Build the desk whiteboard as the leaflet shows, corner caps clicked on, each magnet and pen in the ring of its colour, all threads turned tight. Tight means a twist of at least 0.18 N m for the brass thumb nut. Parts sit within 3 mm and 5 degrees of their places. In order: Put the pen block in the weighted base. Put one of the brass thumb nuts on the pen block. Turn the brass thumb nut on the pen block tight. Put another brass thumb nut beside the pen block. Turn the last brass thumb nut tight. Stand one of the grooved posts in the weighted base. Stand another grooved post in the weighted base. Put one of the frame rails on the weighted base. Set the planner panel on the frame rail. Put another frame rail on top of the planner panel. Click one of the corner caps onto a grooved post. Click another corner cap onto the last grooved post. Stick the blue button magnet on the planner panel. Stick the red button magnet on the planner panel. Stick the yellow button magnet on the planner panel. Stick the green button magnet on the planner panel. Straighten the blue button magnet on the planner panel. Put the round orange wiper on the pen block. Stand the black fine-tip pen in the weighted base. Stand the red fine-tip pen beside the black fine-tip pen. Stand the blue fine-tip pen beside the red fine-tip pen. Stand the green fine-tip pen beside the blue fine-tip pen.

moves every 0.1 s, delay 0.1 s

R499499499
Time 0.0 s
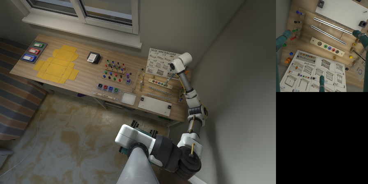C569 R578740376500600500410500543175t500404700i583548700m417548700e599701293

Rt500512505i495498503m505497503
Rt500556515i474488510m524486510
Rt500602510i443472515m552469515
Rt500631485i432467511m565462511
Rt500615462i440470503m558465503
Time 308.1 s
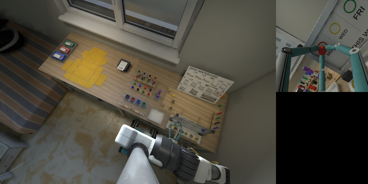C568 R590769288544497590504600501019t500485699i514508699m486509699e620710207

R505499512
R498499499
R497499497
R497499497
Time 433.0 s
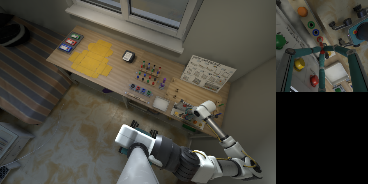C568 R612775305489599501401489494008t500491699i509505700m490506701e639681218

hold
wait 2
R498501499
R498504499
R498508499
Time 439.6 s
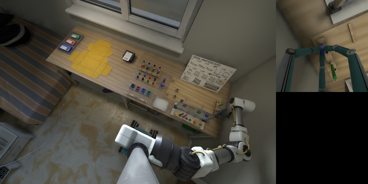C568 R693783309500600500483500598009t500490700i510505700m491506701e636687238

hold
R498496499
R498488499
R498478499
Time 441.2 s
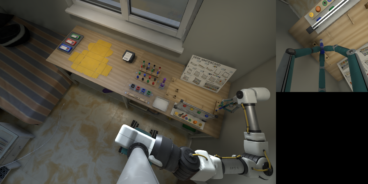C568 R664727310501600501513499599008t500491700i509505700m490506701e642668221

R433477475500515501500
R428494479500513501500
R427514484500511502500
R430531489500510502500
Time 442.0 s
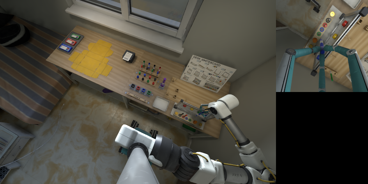C568 R625738302501600501540499592008t500491700i509505700m490506701e642665211

R482573498501514501500
R489568499501514500500
R495554499501511500500
R497539499
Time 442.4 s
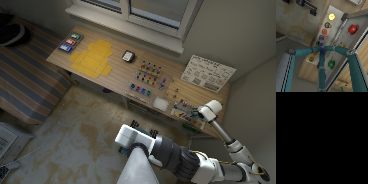C568 R619763301500600501555499584008t500491700i509505700m490506701e640675212

R498523499
R498512499
R498505500
R499502500
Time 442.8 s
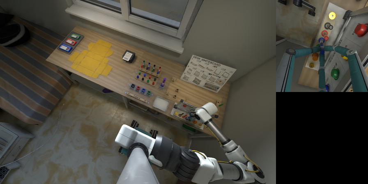C568 R618772301500600502558499582008t500491700i509505700m490506701e639680213

R499501500
hold
hold
hold
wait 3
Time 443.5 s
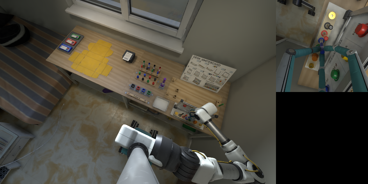C568 R619772301500600502558498582008t500491700i509505700m490506701e638680213

R499499499
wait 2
R498501499501500498500
R498502499
R498503498502500498500
R499503499
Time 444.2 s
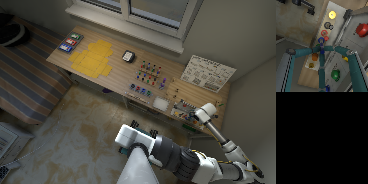C568 R619773301502600503558496582008t500491700i509505700m490506701e638680212

R499504499
R499505500
R498504500
hold
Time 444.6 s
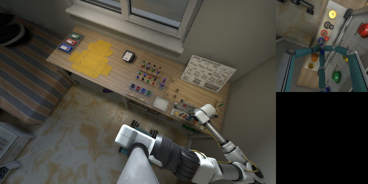C568 R619775301502600504558496582008t500491700i509505700m490506701e638680212

hold
hold
R499502500
R499505500
R499509499
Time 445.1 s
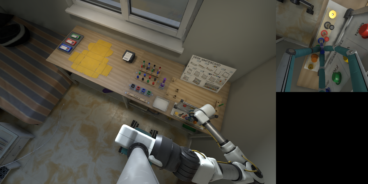C568 R619776301502600504558496582008t500491700i509505700m490506701e638681212

R499509499
R499508499
R498505500
R498503500
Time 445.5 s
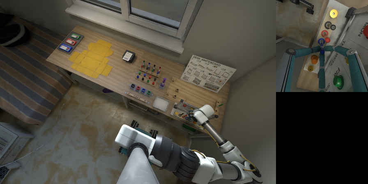C568 R619779301502600504558496582008t500491700i509505700m490506701e637682212

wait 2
Rt500501500i499499499m502499499
Rt500501500i499500500m501500500
R499499500t500499500i501500500m499500500
R499497500i501500500m499500500
R499489500t500498500i502500500m498500500
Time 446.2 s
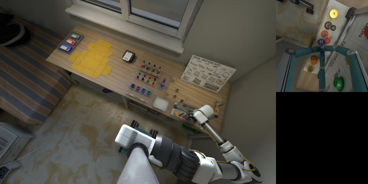C568 R619780301502600504558496582011t500489700i510506701m489507701e637683212

R498480499t500498500i502501500m498501500
R496473498t500495500i504503500m496502500
R494471495t500493499i506503499m494503499
R491467494i504502499m496502499
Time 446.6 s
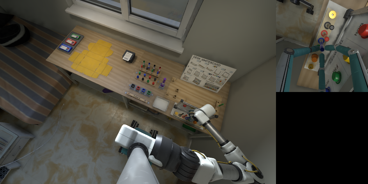C568 R618773300502600504558495582021t500484700i515509700m485508701e638679211

R489462497
R491453508
R496448522
R502449537499500500500
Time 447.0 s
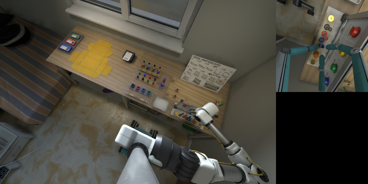C568 R616758303502600505558495582026t500481699i517509700m483509700e640676212

R506455546e503509542
R507467547m501500500
R507478542
R504489527
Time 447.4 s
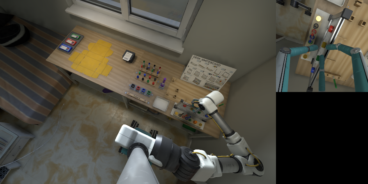C568 R618746317502600503558496582025t500481699i517509700m484509700e640680226

hold
hold
hold
hold
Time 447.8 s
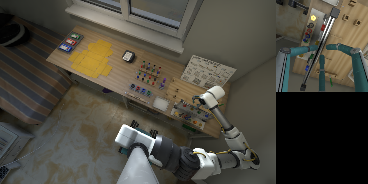C568 R619745321502600503558496582025t500481699i517509700m484509700e640681230

B504498500
B513490500
B524481500
B530476500
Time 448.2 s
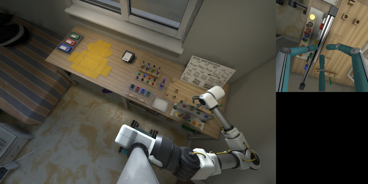C568 R621744321503600504558496582025t500481699i517509700m484509700e642681229

R505501499 B528478500
B517487500
R495496498
hold
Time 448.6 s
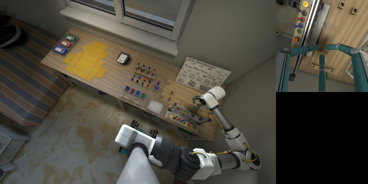C569 R618746320501600503558497582025t500481699i517509700m484509700e636680229

hold
hold
hold
hold
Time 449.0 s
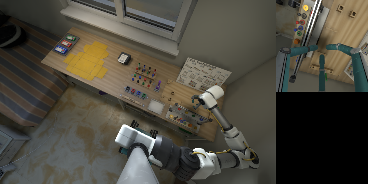C569 R618744321502600503557496582025t500481699i517509700m484509700e640681230

hold
hold
hold
hold
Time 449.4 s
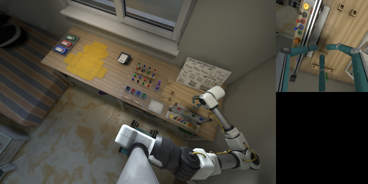C568 R619745321502600503558496582025t500481699i517509700m484509700e640681230

hold
R508502501499498500500
R521506502499497500500
R539511503499496501500
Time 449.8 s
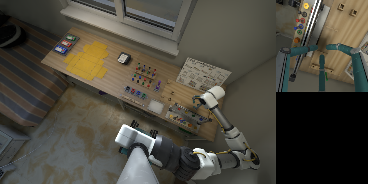C568 R621745321502600503557496582025t500481699i517509700m484509700e640681230

R552514505499497501500
R562516506499497501500
R567517507499497500500
R569519506
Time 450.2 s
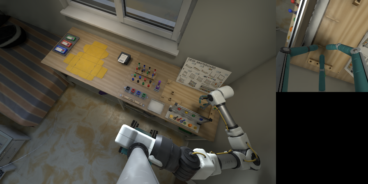C568 R639751323500600501554499584025t500481699i517509700m484509700e640680230

R569523504500498499500
R568526502500498499500
R567528501
R565530501500498499500
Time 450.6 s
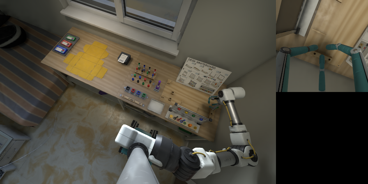C568 R663759324499600501551500586025t500481699i517509700m484509700e639681233

R562532500
R554531499500499499500
R543528499
R528524499
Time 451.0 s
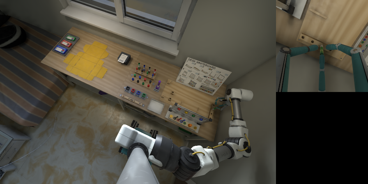C568 R683770324499600500550500587025t500481699i517509700m484509700e637685243

R516521500
R506520500
R501519500
R498515499
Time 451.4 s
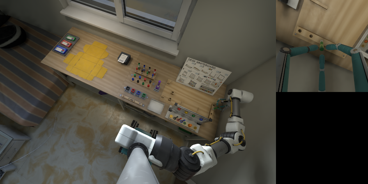C568 R690779324500600500550500587025t500481699i517509700m484509700e634688252

R498509499
R498505499
R498502499
hold
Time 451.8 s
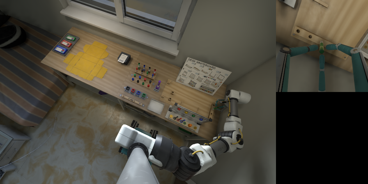C568 R690782324500600500550500587025t500481699i517509700m484509700e633689252

R498499499
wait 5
R498497499
Re501496505
hold
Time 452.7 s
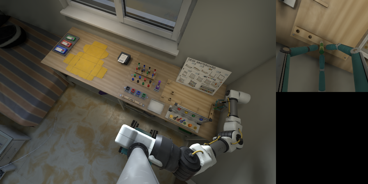C569 R690783324500600500550500587025t500481699i517509700m484509700e633689252

hold
hold
R498498499
Rt500503501i496498500m505497500
hold
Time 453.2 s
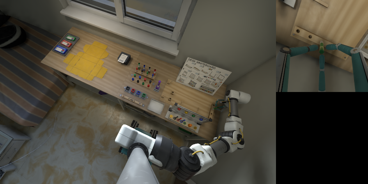C569 R690782324500600500550500587025t500481699i517509700m484509700e633688252

Rt500504501i496498501m505497500
Rt500506500i495497500m505497500
Rt500506499i495497499
Rt500505499
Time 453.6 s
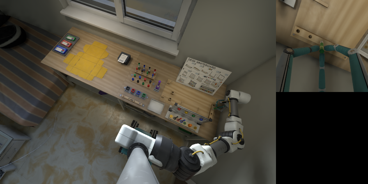C569 R690782324500600500550500587011t500488700i511506700m491505700e633688252

Rt500506499i495497499m503498499
Rt500507499i494497499m504497498
Rt500508498m505497498
Rt500508497i493495498m506496497
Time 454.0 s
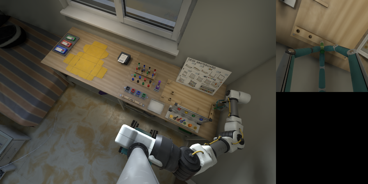C568 R690782324500600500550500587009t500490700i510507701m491506700e633688252

Rt500508497i493493497
Rm507494497
hold
hold
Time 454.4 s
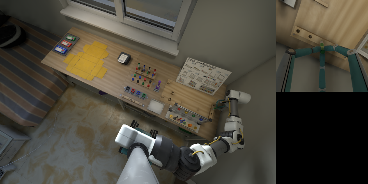C569 R690782324500600500550500587008t500491700i510506701m491506700e633688252

R498488499
R498478499500499500500
R496469499500498500500
R493466498500495500500
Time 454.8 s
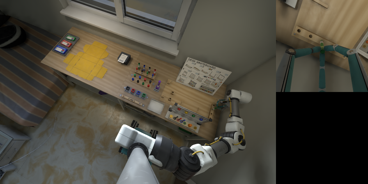C569 R690779324500600500549500587008t500491700i510506701m491506700e634687251

R484458498500492500500
R474448498500488500500
R464438498499485500500
R457433498499483501500
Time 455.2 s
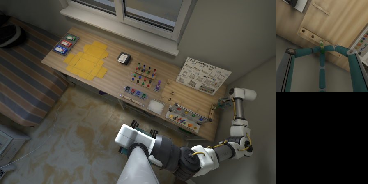C569 R684764323500600501540499592008t500491700i510506701m491506700e637683244

R453430498499481501500
R452430498500480501500e509475483
R452431497500480501500
R453433497500481501500
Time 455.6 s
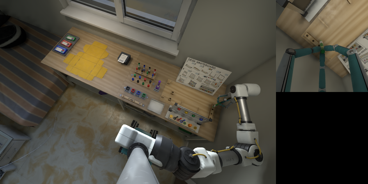C568 R669741323501600500519500598008t500491700i510506701m491506700e641675236

R458443497499484501500
R466454497499487501500
R479472498499492501500
R489486498
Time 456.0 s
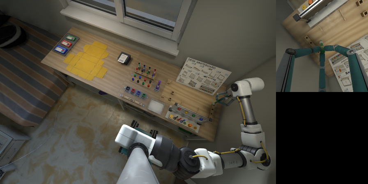C568 R656723322500600500501500600008t500491700i510506701m491506700e643669233

hold
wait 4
R499499500
hold
hold
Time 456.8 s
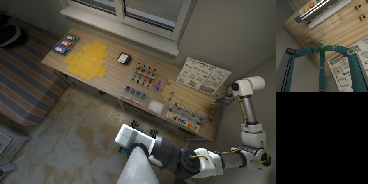C568 R655721322499600499499501600008t500491700i510506701m491506700e643668233

hold
R498499500 B499500500
B492506500
B481515500
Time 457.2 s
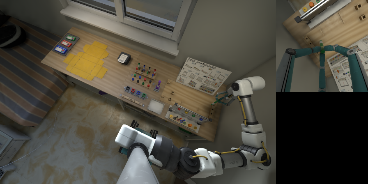C569 R655721322499600499499501600008t500491700i510506701m491506700e643668233

B472523500
B470524501
B477518501
hold
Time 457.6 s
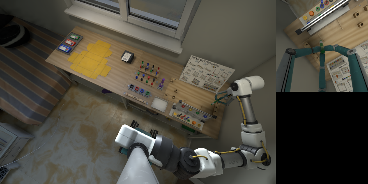C568 R653720323500600500499500600008t500491700i510506701m491506700e644668236

hold
hold
hold
hold
